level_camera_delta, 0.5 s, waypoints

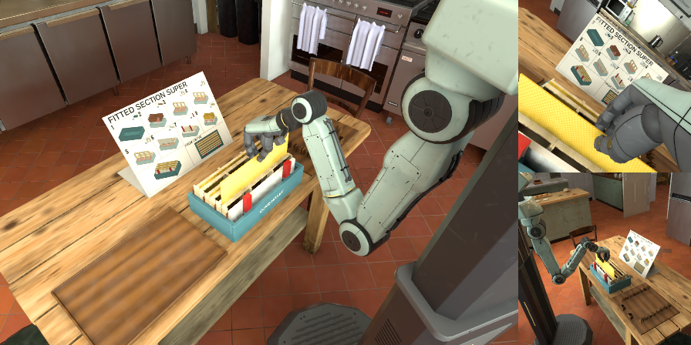R 10 667 773, -6 100 3, -79 -7 61, 0, tips 19 46 148, 30 64 150, 8 63 150, -13 50 71. Base. Camera 871, 2 69 72, 100 -2 0

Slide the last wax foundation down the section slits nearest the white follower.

R499558500500500500500t500505498i500498499m500498499r500500500 B500500500
